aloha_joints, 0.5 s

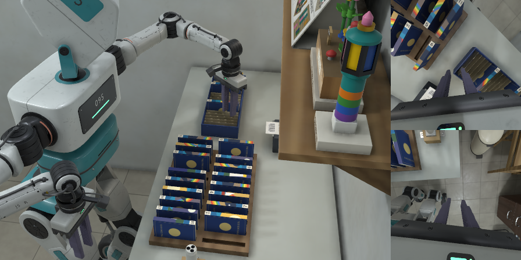R joints 94 93 -80 139 100 -99 47, 270 -350 181, 0 0 -100, 0 -100 0, 32. L joints 101 75 -99 101 93 -91 -94, 428 420 148, 0 0 -100, -86 51 0, 32. Torso joints 321. Base. Camera 841 -971 1191, -29 73 -62, 93 36 -1
[1.764, 1.305, -1.734, 1.768, 1.623, -1.581, -1.647, 0.25, 1.641, 1.624, -1.401, 2.428, 1.750, -1.730, 0.819, 0.25, 0.321, 0.000, 0.000, 0.000]

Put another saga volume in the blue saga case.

[1.773, 0.965, -1.764, 1.793, 1.680, -1.515, -0.316, 0.25, 1.643, 1.623, -1.399, 2.427, 1.754, -1.733, 0.819, 0.25, 0.320, 0.000, 0.000, 0.000]
